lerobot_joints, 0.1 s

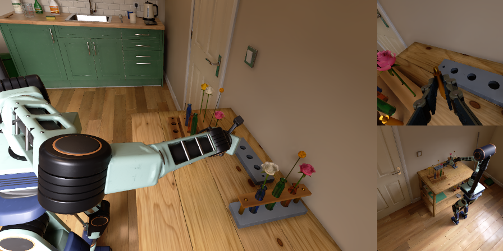R joints 63 82 72 101 135 -18 -43, 664 41 979, 55 64 -54, 74 -67 -4, 15. Torso joints 427. Base. Camera 319 -539 1491, 22 78 -58, 97 -21 9
{"j1.pos": 62.9, "j2.pos": 81.7, "j3.pos": 71.9, "j4.pos": 100.7, "j5.pos": 135.1, "j6.pos": -18.4, "j7.pos": -43.5, "grip.pos": 11, "t1.pos": 426.9, "forward.pos": 0.0, "left.pos": 0.0, "turn_left.pos": 0.0}

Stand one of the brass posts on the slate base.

{"j1.pos": 57.2, "j2.pos": 86.7, "j3.pos": 73.6, "j4.pos": 94.7, "j5.pos": 136.0, "j6.pos": -16.3, "j7.pos": -47.4, "grip.pos": 6, "t1.pos": 429.2, "forward.pos": 0.0, "left.pos": -0.1, "turn_left.pos": 0.0}
